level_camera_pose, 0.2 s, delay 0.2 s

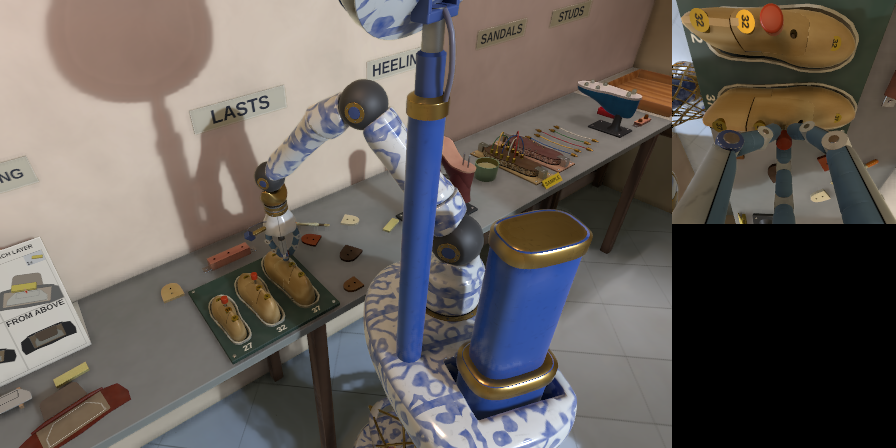R -177 806 959, 4 100 2, -16 -2 99, 11, tips 0 -12 146, 11 6 146, -13 7 146. Base. Camera 922, -3 59 80, 100 5 0
R456701490504600502484498599011t500500500i500500500m500500500 B500500500

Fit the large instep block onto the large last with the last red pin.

R456702490504600502485499599029t500488497i508505498m493504498
